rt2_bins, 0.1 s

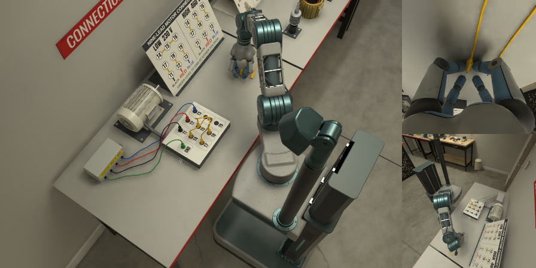R 434 -356 23, -14 31 -94, -92 32 24, 27, tips 0 -22 157, 22 0 157, 0 24 157, -23 0 157. Base. Camera -76 613 1539, 29 -36 -89, -83 -55 -5

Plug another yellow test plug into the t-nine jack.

0 128 128 127 128 128 128 243 128 132 126 122 128 125 128 122 125 135 128 125 128 128 128
